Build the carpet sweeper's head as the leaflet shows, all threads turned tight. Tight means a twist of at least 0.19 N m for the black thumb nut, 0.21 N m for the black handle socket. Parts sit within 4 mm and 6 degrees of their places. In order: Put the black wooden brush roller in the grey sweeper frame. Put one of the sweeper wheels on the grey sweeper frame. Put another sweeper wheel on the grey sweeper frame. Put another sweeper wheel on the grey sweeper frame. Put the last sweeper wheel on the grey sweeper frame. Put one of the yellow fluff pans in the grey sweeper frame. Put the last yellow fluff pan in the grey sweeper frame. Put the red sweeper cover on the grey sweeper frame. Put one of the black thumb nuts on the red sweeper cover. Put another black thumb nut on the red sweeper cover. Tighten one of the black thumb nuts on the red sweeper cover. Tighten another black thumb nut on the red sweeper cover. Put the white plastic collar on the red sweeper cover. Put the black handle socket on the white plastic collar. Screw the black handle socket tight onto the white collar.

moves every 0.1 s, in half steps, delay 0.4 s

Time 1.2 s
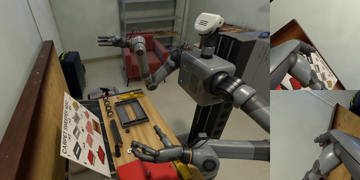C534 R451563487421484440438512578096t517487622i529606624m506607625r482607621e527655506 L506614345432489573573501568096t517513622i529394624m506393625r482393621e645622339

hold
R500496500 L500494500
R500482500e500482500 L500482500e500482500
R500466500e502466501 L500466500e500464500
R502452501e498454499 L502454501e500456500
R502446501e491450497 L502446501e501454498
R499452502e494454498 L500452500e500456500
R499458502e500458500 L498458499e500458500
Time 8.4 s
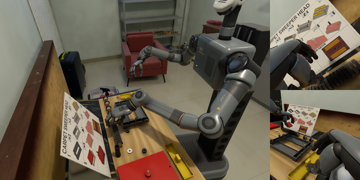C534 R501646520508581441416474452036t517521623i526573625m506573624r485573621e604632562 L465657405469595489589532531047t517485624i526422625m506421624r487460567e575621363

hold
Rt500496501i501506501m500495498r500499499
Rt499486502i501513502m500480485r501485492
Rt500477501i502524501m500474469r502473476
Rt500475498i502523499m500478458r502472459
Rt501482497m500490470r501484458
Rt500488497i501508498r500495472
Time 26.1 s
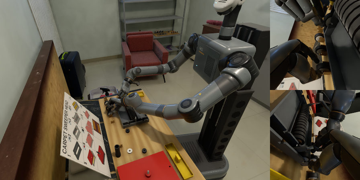C534 R467667475439575476509475403012t516527623i525567625m506544571r487542562e573637542 L452671447437574478553522418006t517469623i525437625m506456575r487460566e558614380

R417502498502502502500 Lt501491497i499507497m500500497r500500498
R444500497 Lt501486496i499511495r500500497
R472498499502502502500 Lm500500497r500500497
R490500500 Lt502487496i499512495m500500497r500500497
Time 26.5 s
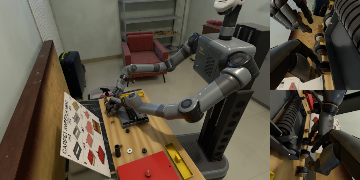C534 R456662475438575477508477403013t517526623i525567625m506544574r487540566e564633539 L452671447437574478553522418003t517468624i525440625m506456575r487460566e558614380

Lm500500497r500500497
Li499512496m500500497r500500497
Lm500500497r500500497
L500498500
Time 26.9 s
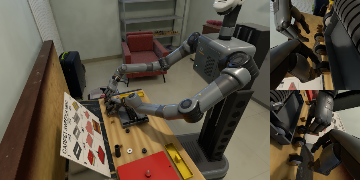C534 R443662475436574478508478403013t517526623i525567625m506544575r487540566e554627532 L452671447437574478553522418001t516466623i525441624m506456572r487460563e558614380

R500512500 L500488500m500500497r500499498
R500524500500502500500 L500476498
R502528498500504500500 L510456492t504489497m500500497r500499498
R502524498 L526444481
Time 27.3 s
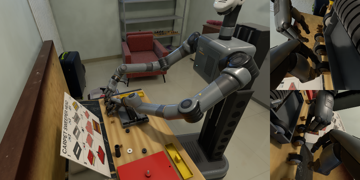C534 R443663475436574478507478403013t517526623i525567625m506544575r487540566e554627532 L452671447437574478553522418001t515466623i525441625m506456568r487460559e558614380

R502520498 L552456461
R500516498t500502500i500496499 L574478445500498498500i499512495m500499499r500499499
R500512500t500504500i500493499 L588494434e558488412
R500508500 L593500431e568488415
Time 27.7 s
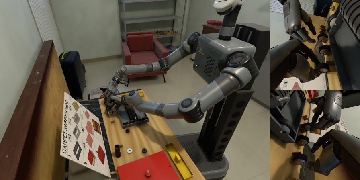C534 R443668475436574479506478403013t517526623i525567625m506544575r487540566e555628531 L454664446436574478553522418001t516466623i525441625m506456565r487459557e558609374

Rt500504500i500496500 L588504434502498498500e570490426
Rt500503500i500497500 L576506444
Rt500498500i500497500 L552514461
Ri500496500 L529518479
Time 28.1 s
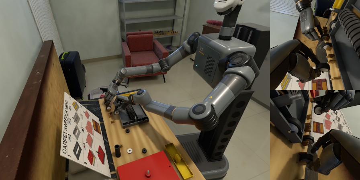C534 R443671474436574479506478403008t517528623i525562625m506544575r487540566e554629530 L470660434437574478554522419001t516466623i525442625m506455563r486458556e570606355

Ri499496500 L510514492
Rt500501500i500499500
Rt501506499i500496498m500500499
Rt501511498i499492497m500500497r500500497
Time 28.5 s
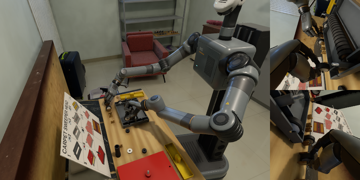C534 R443671474436574480506478403005t517530624i525559625m506544575r487540566e554629530 L484661424437575478555522419001t516466623i525442625m506455563r486458556e579605347

Rt501514496i499488495
Rt501512497m500500497r500500497
R500494500t502512497i499488495m500500497r500500497 L500506500502500502500
R500484500m500500497r500500497 L500518500504498503500
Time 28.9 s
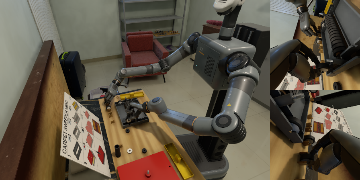C534 R443671474436574480506478403004t517529623i524556624m506544574r487540566e554629530 L485663423438575478555522419001t516466623i525442625m506455563r486458556e581606346

R508462502m500500497r500500497 L502524500506498503500
R522434502t503512497m500500497r500500497 L502524498
R549418508500498500500 L500522498502500502500
R581414514m500500497r500501498 L500518500
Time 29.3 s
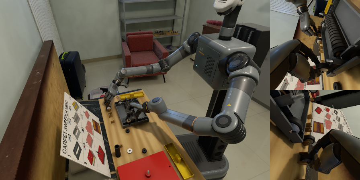C534 R443670474436574480506478403003t515531623i524556624m506544570r487541562e555629530 L485664423437575479555523420001t516466623i525442625m506455563r486458556e582608347

R604432518 L502514500
R617458519500498500500e589526554 L502510498
R620490520m500501498r500501499 L502508498
R619520519
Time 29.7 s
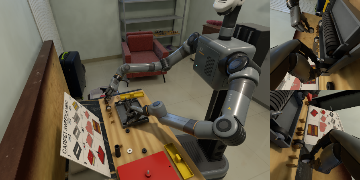C534 R448658475436574479506478403002t515531623i524556624m506544567r487541559e559630536 L485668423436574480555526421001t516466623i525442625m506455563r486458556e584612348

R603546516498496498500
R575564513
R546564507
R520544502500500500500 Lt504488496
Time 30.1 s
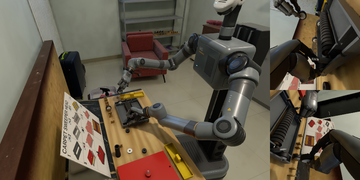C534 R475649480436574479507478403003t516531623i524556624m506544564r487542557e583636551 L485671423436574480555526421001t516466623i525441625m506455563r486458556e585614349

R504524499
hold
hold
hold
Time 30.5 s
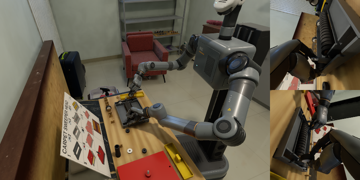C534 R489660482437574478508478403003t516531623i524556624m506545563r487542557e594638553 L485671423436574480555526421001t516466623i525441625m506455563r486458556e585614349

R502510502496504497500 L500498500t503491498i499510497
R502522502493508495500e515512485 Lt501497499i500503499
R502526500493508495500 Lt500501500i500499500
R500522500 Lt500501500i500499500
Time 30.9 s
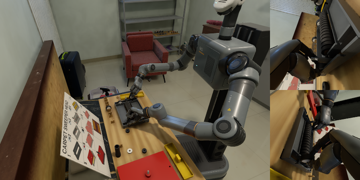C534 R490663482437574478508478403003t516531623i524556624m506545563r487542557e595638553 L485671422436574480555526421001t517466623i525441625m506455563r486458556e585614349

R500520500498502500500t504512497r500501499 L502498500t500502500i500498500
R500518500 L500494500t500502500i500498500
R500514502 L500484500t500505500i500495500m500500502r500501502
R500508502 L500474502m500501506r500501505
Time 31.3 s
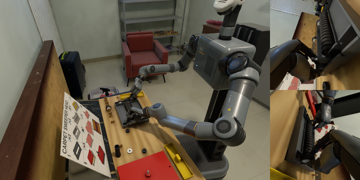C534 R490667482438575478503474404003t516531623i524556624m506545563r487542557e598640551 L485671422436574480555526421003t516467623i525440625m506455563r486458556e585614349

L492464511t500504500m500502507r500500506
R502502502 L477460522i500498500m500501507r500501506e464472505
L454474546498502500500m500500506r500501505
L434490568r500501504
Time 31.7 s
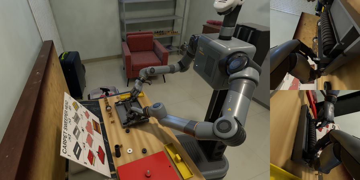C534 R490670482438575477503473404003t516531623i524556624m506545563r486543556e598640550 L485669422436574480555526421007t516470623i525437625m506455564r487458557e585613348

L423498583498502498500
L418498588496502499500
L418498588496502499500
L420500588498502500500e435492603
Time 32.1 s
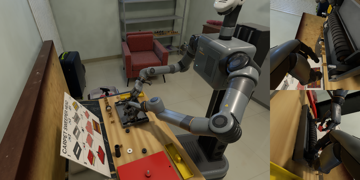C534 R490671482438575477503473404003t516531623i524556624m506545563r486543556e598640550 L478662429436574480554525420012t516474623i525433625m506457573r487459565e573610354

L423498581498502500500
L433498570498502500500
L456498548
L477500526
